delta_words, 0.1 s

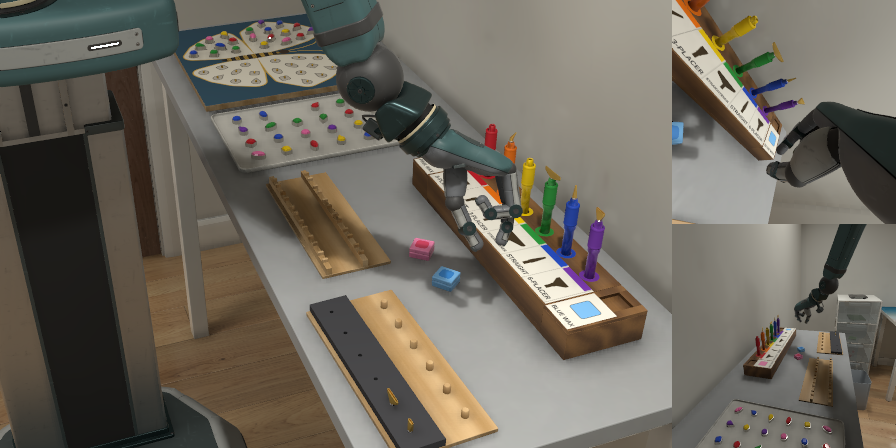R 177 619 916, 15 90 -41, 98 -9 17, 6, tips 15 32 124, 15 62 125, 7 43 74. Base. Camera 747, 0 55 84, 100 1 0

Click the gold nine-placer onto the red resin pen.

R left 31 down 14 near 44 tipnear 2 cw 3 tipleft 1 close 1t500499500i500500500m500500500 B500500500
